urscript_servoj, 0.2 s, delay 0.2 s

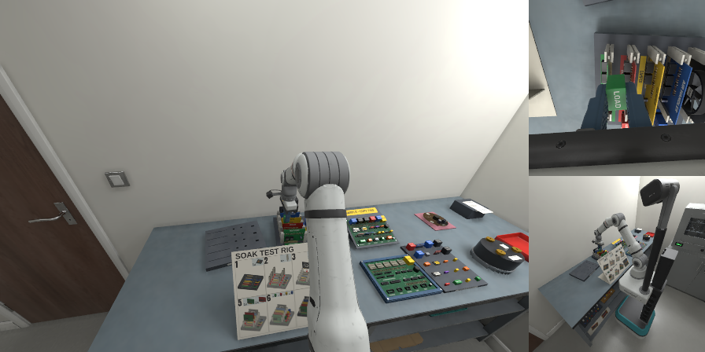R joints 7 35 92 0 52 -99, 638 -68 193, 1 0 -100, 100 3 1, 19. Torso joints 583. Base. Camera 13 137 791, 86 -13 -49, -15 -99 0
servoj([0.1188, 0.6125, 1.6035, 0.0045, 0.9147, -1.7258])
rq_move(212)
set_torso([0.583])
set_base([0.000, 0.000, 0.0000])

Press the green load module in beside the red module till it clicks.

servoj([0.2871, 0.6270, 1.6009, 0.0021, 0.9045, -1.8030])
rq_move(255)
